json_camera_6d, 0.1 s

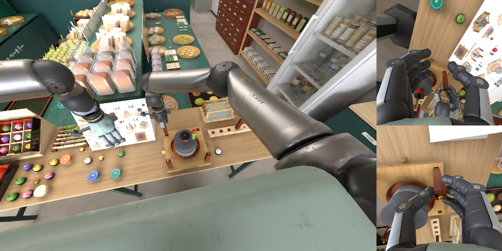R -151 -12 757, -1 48 88, -20 -86 47, 17, tips 0 -17 145, 23 14 146, 0 18 147, -23 12 146. L -320 51 559, 0 56 83, -52 -71 48, 31, tips 0 25 145, 23 -24 146, 0 -24 146, -23 -23 146. Base. Camera 802, 0 -55 -83
{"right": {"position": [-0.151, -0.012, 0.757], "rotation": [-0.980, 0.172, -0.103, -0.200, -0.859, 0.470], "gripper": 0.017, "thumb": [0.000, -0.017, 0.145], "index": [0.023, 0.014, 0.146], "middle": [0.000, 0.018, 0.147], "ring": [-0.023, 0.012, 0.146]}, "left": {"position": [-0.320, 0.051, 0.559], "rotation": [-0.856, 0.431, -0.284, -0.516, -0.710, 0.479], "gripper": 0.031, "thumb": [0.000, 0.025, 0.145], "index": [0.023, -0.024, 0.146], "middle": [0.000, -0.024, 0.146], "ring": [-0.023, -0.023, 0.146]}, "base": [0.000, 0.000, 0.000]}

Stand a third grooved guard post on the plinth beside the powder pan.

{"right": {"position": [-0.152, -0.011, 0.758], "rotation": [-0.980, 0.171, -0.106, -0.201, -0.860, 0.469], "gripper": 0.002, "thumb": [0.000, -0.011, 0.143], "index": [0.023, 0.014, 0.146], "middle": [0.000, 0.010, 0.144], "ring": [-0.023, 0.011, 0.146]}, "left": {"position": [-0.320, 0.051, 0.559], "rotation": [-0.856, 0.431, -0.285, -0.517, -0.710, 0.479], "gripper": 0.031, "thumb": [0.000, 0.025, 0.145], "index": [0.023, -0.024, 0.146], "middle": [0.000, -0.024, 0.146], "ring": [-0.023, -0.023, 0.147]}, "base": [0.000, 0.000, 0.000]}
